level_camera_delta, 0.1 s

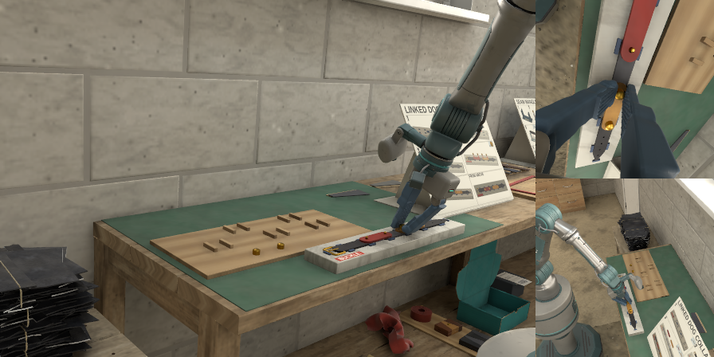R 302 322 1062, -24 93 26, -62 -36 70, 12. Camera 1185, 2 23 97, 100 -8 0

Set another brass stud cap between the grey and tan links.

R499500500499500500499
